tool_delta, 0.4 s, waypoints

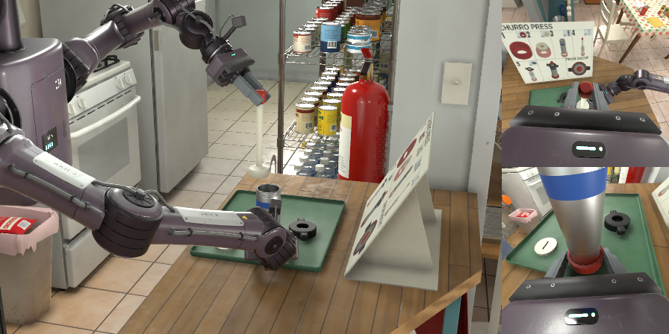R 38 704 1378, -4 44 90, 100 0 4, 67. L 21 376 1445, 68 64 -37, -47 0 -88, 24. Base. Camera 729, 0 35 94, 100 0 0

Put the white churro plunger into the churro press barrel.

R500500499500500500490 L534541526515501489490 B500500500
